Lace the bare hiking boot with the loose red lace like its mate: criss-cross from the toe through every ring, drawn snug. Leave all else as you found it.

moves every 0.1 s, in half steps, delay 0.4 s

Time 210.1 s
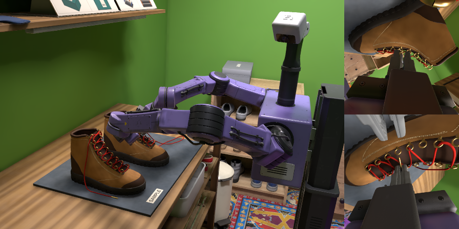C520 R473636575456581539432442544003e551594618 L463632557507555583432441544012e523581460

R500500504
hold
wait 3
R500506500502500500500 L502504504
R498508500504498498500 L502506508
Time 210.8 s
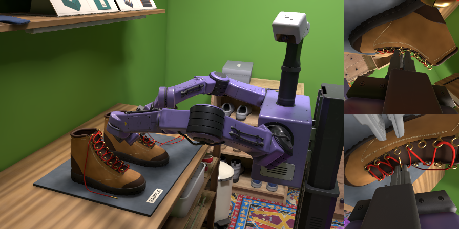C520 R473635575456581539432442544003e551594618 L463632556507555583432441544012e523581460

R496510498 L503510512498498500500
R494506496 L503512516
R494504492498498502500 L505514518498496500500
R495502490496496504500 L505516522
R493504488492492506500 L505518524500496502500
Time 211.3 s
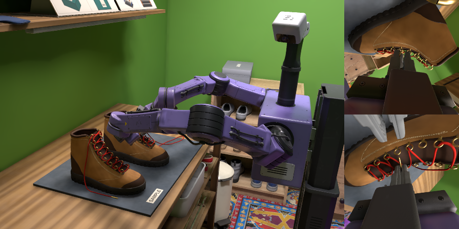C520 R473636575456581540431441543003e551594618 L464632557507555583432441544012e523581460

R489506487488490507500 L505518526
R489506487483488509500 L505516522
R489506487483486511500 L503514520498498500500
R493504490485488509500 L501512514
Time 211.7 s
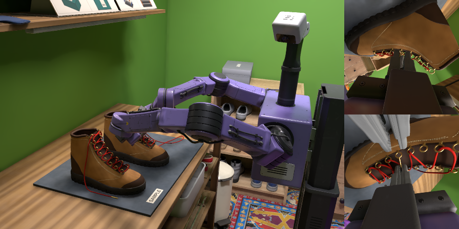C520 R472636574455581539431441543003e551594617 L464634560506556583431442544012e522580462

R494504492490490507500e501512522 L501510512
hold
hold
hold
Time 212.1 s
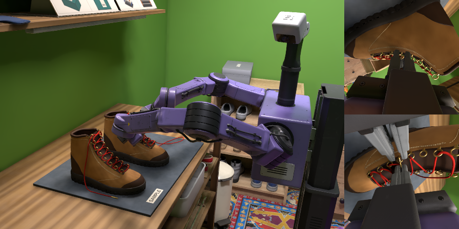C520 R470637572449581528431441543003e551595621 L465637564504556583431442543012e521580464

hold
L500502500500500500488
hold
hold
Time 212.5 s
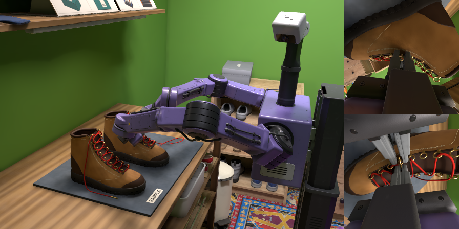C520 R469637571446581524431441542003e551597624 L465638565504556582431442543012e520580465

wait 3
R500502500500500500510
R500502500500500500509
hold
hold
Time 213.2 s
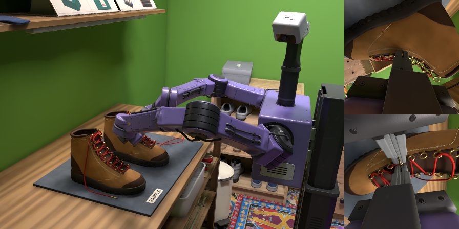C520 R469637571446581524431441543003e551597624 L465638565504556582431442543003e520580465

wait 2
L500502498
L496500494
L493500488
L489500479
L485500473
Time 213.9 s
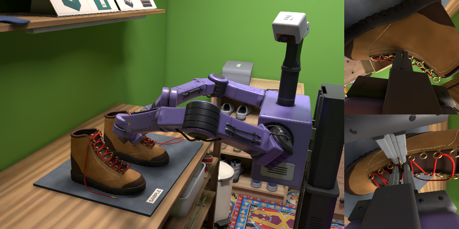C520 R469637571446581524431441543012e551597624 L465638565504556582431442543003e520580465

R504498500 L484500467500498500500
R516480499498502500500 L494502464494494494500
R532462500492508502500 L510506461487486483500
R539456510470528506500e518470539 L532510462478478471500
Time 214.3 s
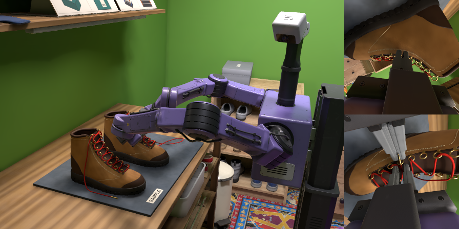C520 R469637571446581524431441543012e551597624 L464637563504556582431442543003e521581465

R541462522443552511500e525478561 L546514464470472462500
R534474534423570514500e532490580 L554518465466468456500
R528480540415576515500e537494586 L556520465464464454500
R526482539413578517500e541502588 L558520463463464452500
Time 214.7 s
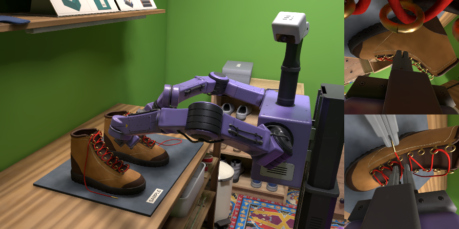C520 R472634571446581523432442546012e552595625 L463638557503559581426447542003e522580462

R526480537413578517500e545504587 L560522461462462454500
R526480537413580517500e549508583 L563534451462458464500e548438531
R524480539413578515500e552508577 L565548440461452476500
R520482541413578513500e554514573 L568562426459448488500
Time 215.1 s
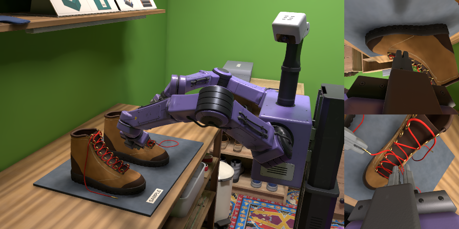C520 R477629576445583509462466586012e556593636 L472640551505572569409475533003e528570464

R516486537411574509500e552520567 L567568414458448496500
R498498530406562491500e539536552 L561568405458456498500
R479512521399546474500e526552539 L551564403462464500500
R461522514394534464500e515564527 L535554412468478498500
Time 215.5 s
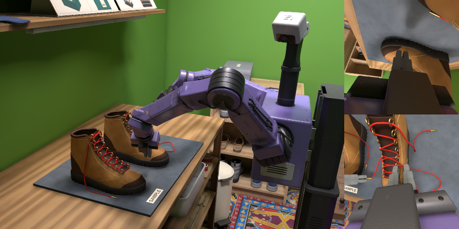C520 R482625583438578494507513599012e564594651 L482646542506584554401499511003e536560469

R453524509392526460500e511572521 L520542427476490499500
R453520509394524462500e505574512 L511526455
R455516510400522464500e504574506
R463514510416520469500e500566500
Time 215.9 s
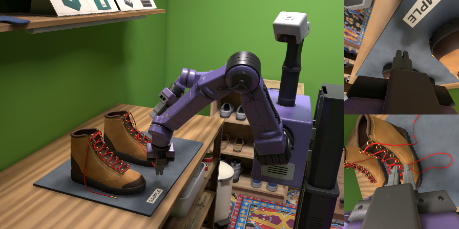C520 R481624587438574475541558570012e571600661 L492656527495594534401500486003e547550477

R471510508435516476500
R482506505461508486500
hold
hold
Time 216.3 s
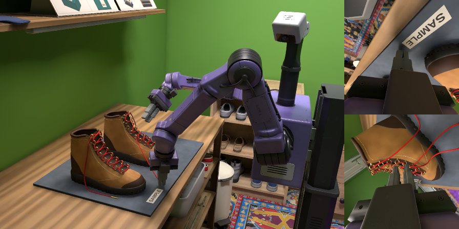C520 R473628589448559438565574516012e573615663 L494660519495597526401500483003e549548480

hold
L500502500
hold
hold
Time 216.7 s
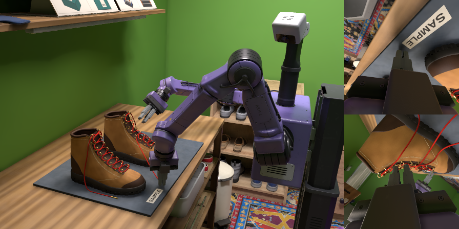C520 R470628590449551431570571501012e573619663 L494660519495597526401500484003e549548480

hold
R502504498
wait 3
L494504508490490497527
L485504515482482493500
L476504527470472490500
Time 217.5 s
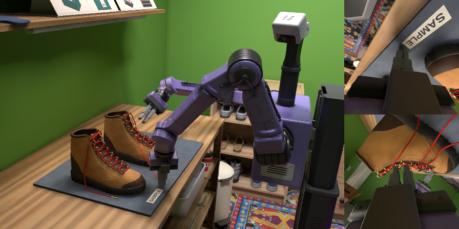C520 R471628589449551431570571501012e573619663 L494660519495597526401500484003e549548480

R500502502 L474504533466468490500
L476506533468470492500
L482506527474476493500
L489504515484484495500
hold
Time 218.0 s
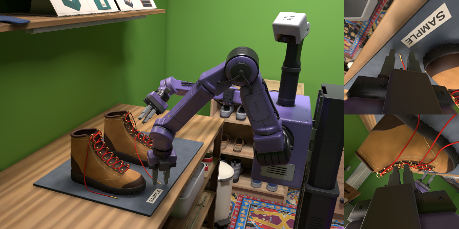C520 R471628589449551431570571501012e573620663 L492661521497598518403501476030e548547490

L498502502498498500500
L500502500
hold
hold
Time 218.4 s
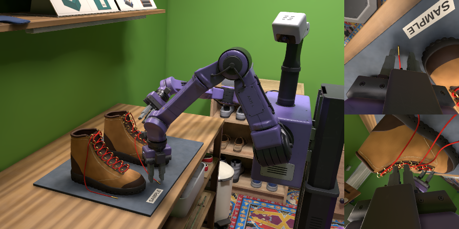C520 R471628589449551431570571501012e573619663 L489661526500600501408500461030e547550508

L501506510500494500494
L503512518500488500500
L503518520500486500500
L503522512
L502518504
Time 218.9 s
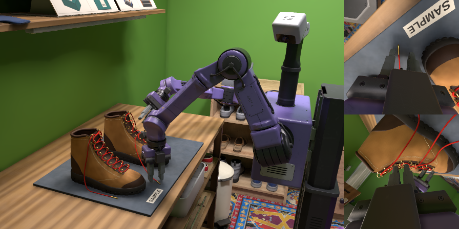C520 R471628589449551431570571501012e573619663 L489661526500600500408500460030e547550509

hold
L500504500
hold
hold
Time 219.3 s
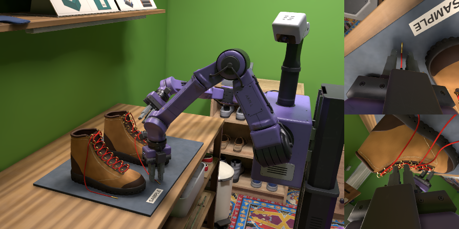C520 R471628589449551431570571501012e573619663 L489663529500600500411500454024e547551511

L500502500500500500476
hold
hold
hold
hold
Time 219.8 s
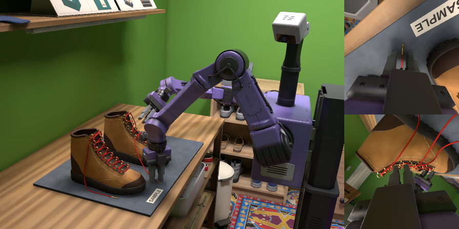C520 R471628589449551431570571501012e573619663 L489664529500600500411500454024e546551512

hold
hold
L500476500
L500452500500504502500
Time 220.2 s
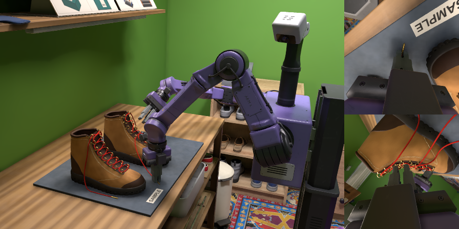C520 R471628589449551431570571501012e573619663 L489664529500600500411500454003e546551512

L498428500498522504500
L500424500496548506500
L498434502494574508500
L496448502492592508500e525478449
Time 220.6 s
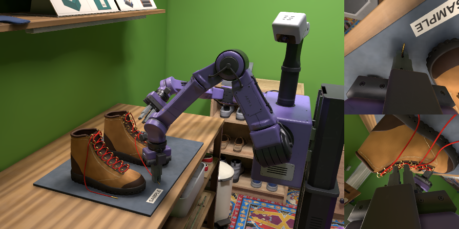C520 R471628589449551431570571501012e573619663 L489664529500600500411500454003e546551512

L494460502491602510500
L494462504491606510500
L494464504491608512500
L496462506491608512500
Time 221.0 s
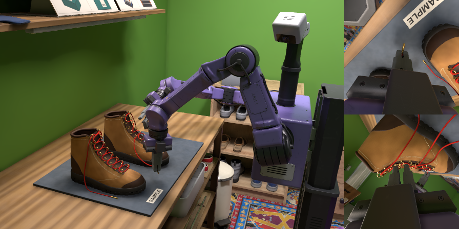C520 R471628589449551431570571501012e573619663 L489651529497600499403497474003e554547508

L496464506491608512500e504496422
L496464506491606512500e499502412
L496464504491606510500e488514397
L496464506491606512500e480522395
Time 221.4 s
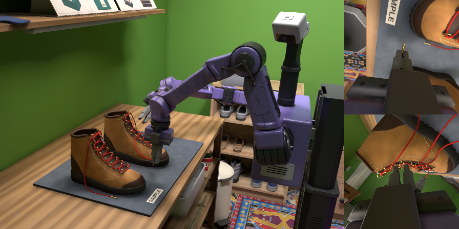C520 R471628589449551431570571501012e573619663 L488644530490599498406491533003e556544499

L493464510489606511500e477528405
L489468515487606515500e476528427
L485472523481604517500e477524453
L478476531477602521500e473522472
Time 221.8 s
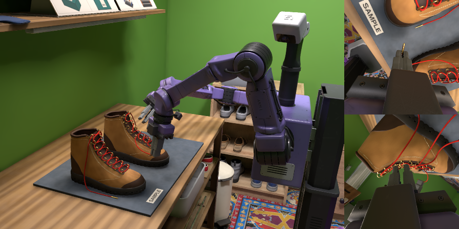C520 R471628589449551431570571501012e573619663 L487638531483598501444489582003e555544485

L476476537475602525500e473520482
L474478539474602527500e471522484
L474478541474602527500e469522482
L474478541474602527500e467526482
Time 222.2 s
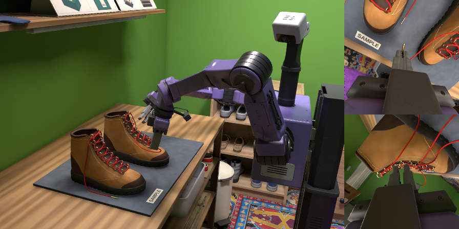C520 R471628589449551431570571501012e573619663 L486632533477597507503494600003e551549471

L476478541474602527500e467528480
L476480541474602527500e467532480
L478478541474600527500e465534482
L475484547472594529500
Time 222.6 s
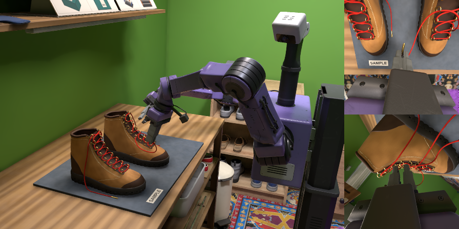C520 R471628589449551431570571501012e573619663 L481627540467594509563515576003e544554468

L470502570464560542500
L465526594459522556500
L464542608461492562500e515446699
L466548602469484554500
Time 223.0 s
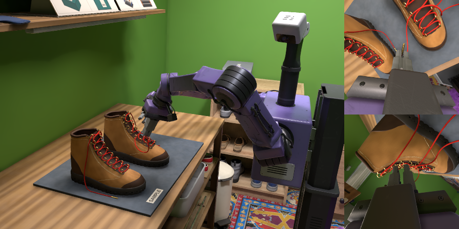C520 R471628589449551431570571501012e573619663 L478624546461591515589533532003e540558466

L468544574482486537500
L470538542
L477524517
hold
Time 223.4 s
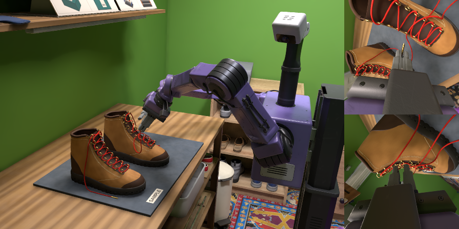C520 R470628589449551431570571501012e573619663 L472626559441581507581559501003e538554484

hold
hold
hold
hold
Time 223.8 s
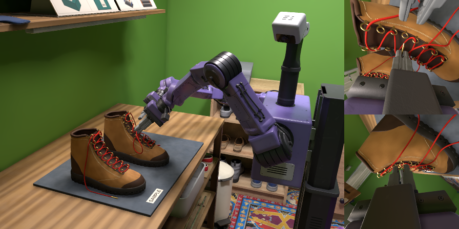C520 R470628589449551431570571501012e573619663 L467632569429571497571571500003e538555504

hold
L500504500
R498504498 L498506502500500502500
R496506494500502500500 L496508504498500502500
R493508490 L496506508
R491510487 L498506508
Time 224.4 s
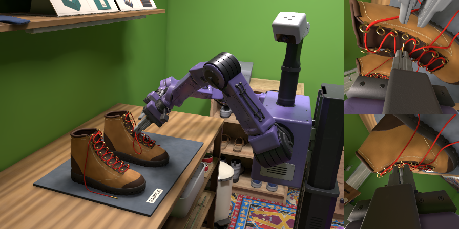C520 R471628589449551431570571501012e573619663 L466632569429570497570571500003e537555504

R489514483500502500500 L499504510502502500500
R487516481 L499504512504504500500
R485516479502502500500 L499502516510508501500
R485516481502502500500 L497504518514512501500
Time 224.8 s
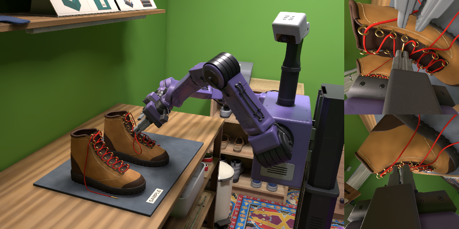C520 R470629588449551431570571500012e572619662 L466633570429570496570571500003e537555505

R485514481 L499504518516516499500
R489514485 L499504516516518499500
R491510487 L499502512514514499500
R494508492 L499504510510510501500
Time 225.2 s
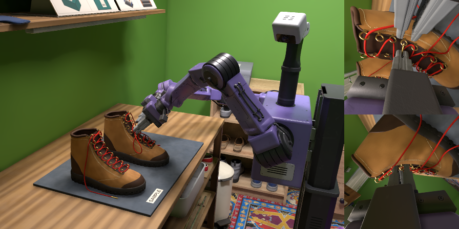C520 R468631585448551432570571500012e570620661 L466633572428570500570572500003e537556506

R496506496 L500502506506506500500
hold
hold
hold
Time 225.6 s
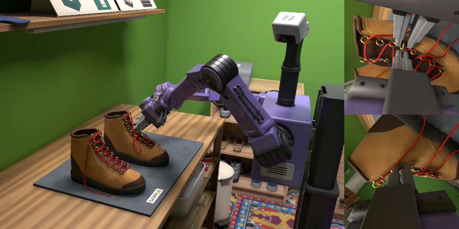C520 R466633583448552432570571500012e568620658 L465633574429570513570571500003e535556501

hold
R500502500500502500488
hold
hold
hold
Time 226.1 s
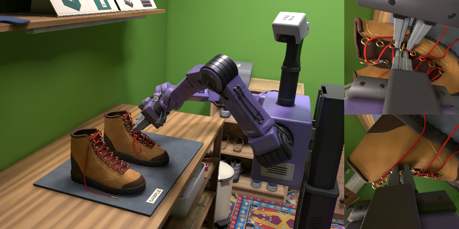C520 R465633582448552432570571500012e568620658 L465633575429569515570571500003e535556500

hold
hold
L502502500500500500510
L502502500500500500509
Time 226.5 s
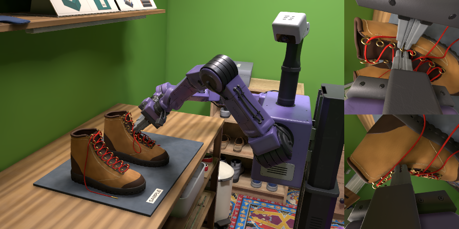C520 R465633582447552433570571499003e568620658 L465633575429569515570571500003e535556500

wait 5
R502502502502502500500
R502500506506504500500
R503498514510510501500e506480508
R507496522516514501500e509472513
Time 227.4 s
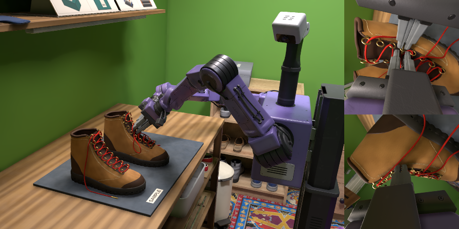C520 R465633582447552433570571499003e568619658 L465633575429569515570572500012e535556500

R510492531520520499500e515464517
R514490535520522497500 L502500498
R516496531513520489500 L506492494498504502500
R521504523503518476500 L511482487496508506500e510488472
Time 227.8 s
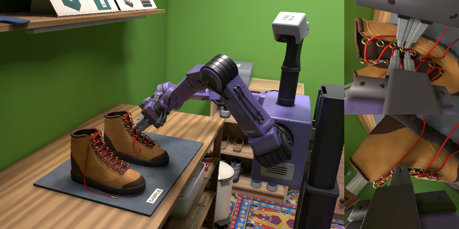C520 R465633584445554436570571499003e568618659 L465633575429569515570571500012e535556500

R523514513492518462500 L503476478493516514500e510488461
R526522507487520449500 L492478471491522518500
R526526503483522441500 L481488473489526519500
R526528505481522439500 L477494477489524517500
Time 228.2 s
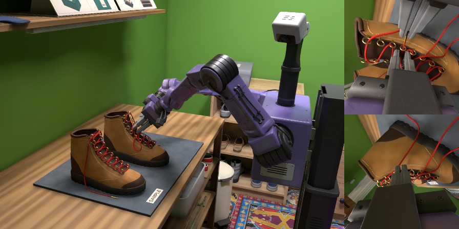C520 R468632589440561449572569498003e571613662 L466633575429569515570572499012e535556500

R526526503481524439500e479480477 L485498485493518512500
R528526508481524439500e481490479
R531530518485526441500
R536538538493526448500
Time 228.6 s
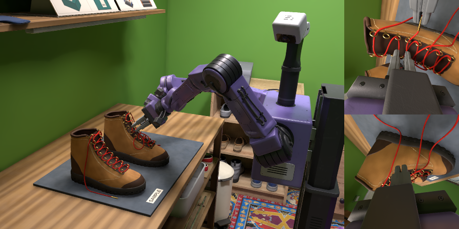C520 R472635591453573450588545484003e570608661 L465629570425563521562578487012e536554493

R540552566506526460500
R543562595518526473500e534472530
R546570613527526479500e546456535 L500502500
R545570619529524484500e546442529
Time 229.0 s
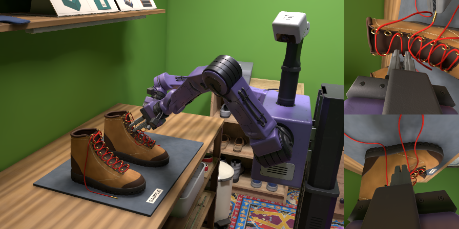C520 R477639592473581448594511468003e567606657 L463629569424561524558580482012e536555490

R548566615529520484500e541434518
R550560609529516486500e537436512
R547550591525510487500e532454510
R540538570519504489500
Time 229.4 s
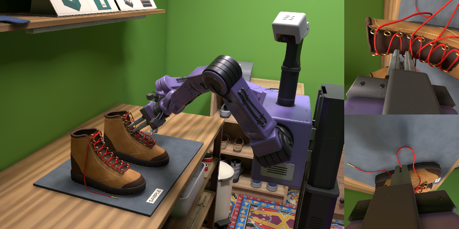C520 R484649608479589459589499454003e571603661 L463629569424561524558579482012e536555490

R526524541
hold
R504506506502500498500
hold
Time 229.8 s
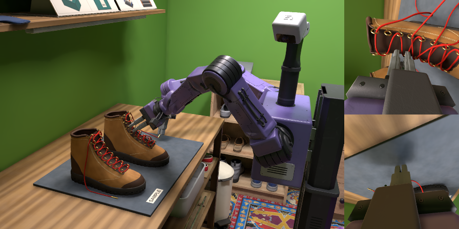C520 R491658625484595475584500446003e578593664 L463629569424561524558580482012e536555490

hold
hold
R495502490508500494527e481480479 L515508513497498490500
R487504481517500491500e462462454 L529514528493498478500
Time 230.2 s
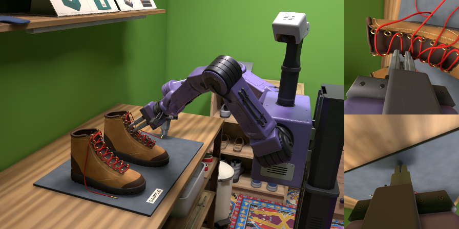C520 R494660629486597478584500446003e580592665 L463629569424561524558579482012e536555490

R482504469525500483500e442450427 L536522540490500469500
R478506469529500482500e435450410 L532526542490500469500
R480504469529500482500e441460413 L520522529493502478500
R483502475525500485500e452472425 L511514517
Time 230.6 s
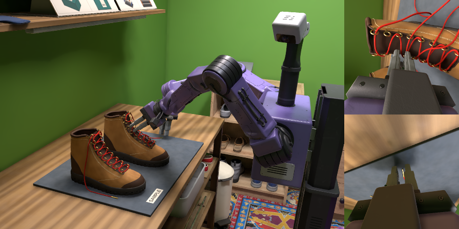C520 R493661628487597480584500446029e579592665 L464629570426563523560578482012e536555490

R491502485e473484452
Re489490477
R498502498
hold
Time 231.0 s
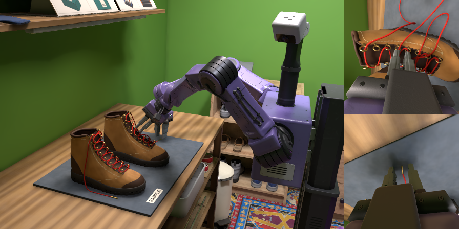C520 R490661623498600495584499446030e569584652 L469632576437575520571566478012e534556495

hold
hold
R493508486500504500492
R485512477500508500500e484492467
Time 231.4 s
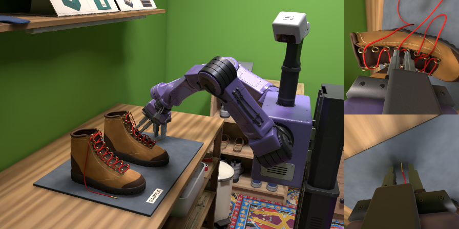C520 R489661622500600500584500446030e566583646 L469633577437575520572566477012e533557495

R483520475502510500500e480490459
R487520483e486490465
R494518492e493494482
R498510498
hold
